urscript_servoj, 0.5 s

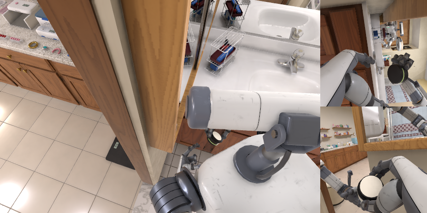R joints -13 60 -24 98 143 -67 -71, 221 -135 86, -44 72 -53, 58 68 45, 51, tips 15 12 125, 24 78 125, 6 79 125, -10 42 56, -22 42 51. L joints -19 2 -15 54 132 -78 -36, 193 -50 9, -14 -86 49, -93 28 24, 92, tips 15 7 124, 23 -100 126, 7 -99 126, -10 -41 64, -22 -40 57. Torso joints 616. Camera 30 216 913, 46 -21 -86, -44 -90 -2
servoj([-0.2310, 1.0520, -0.4268, 1.7070, 2.5004, -1.1693, -1.2467]) # right
rq_move(119) # right
set_thumb([0.015, 0.012, 0.125]) # right
set_index([0.024, 0.078, 0.125]) # right
set_middle([0.006, 0.079, 0.125]) # right
set_ring([-0.010, 0.042, 0.056]) # right
set_little([-0.022, 0.042, 0.051]) # right
servoj([-0.3314, 0.0283, -0.2611, 0.9488, 2.2979, -1.3544, -0.6305]) # left
rq_move(12) # left
set_thumb([0.015, 0.007, 0.124]) # left
set_index([0.023, -0.100, 0.126]) # left
set_middle([0.007, -0.099, 0.126]) # left
set_ring([-0.010, -0.041, 0.064]) # left
set_little([-0.022, -0.040, 0.057]) # left
set_torso([0.616])

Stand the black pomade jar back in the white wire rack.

servoj([-0.0902, 1.0984, -0.1701, 1.5868, 2.5155, -1.2727, -0.9055]) # right
rq_move(159) # right
set_thumb([0.019, 0.060, 0.108]) # right
set_index([0.021, 0.052, 0.119]) # right
set_middle([0.005, 0.055, 0.117]) # right
set_little([-0.021, 0.041, 0.051]) # right
servoj([-0.2775, 0.0532, -0.2385, 0.8418, 2.3152, -1.4276, -0.6471]) # left
rq_move(15) # left
set_thumb([0.015, 0.006, 0.125]) # left
set_index([0.024, -0.100, 0.126]) # left
set_middle([0.006, -0.100, 0.125]) # left
set_ring([-0.010, -0.041, 0.065]) # left
set_little([-0.021, -0.040, 0.059]) # left
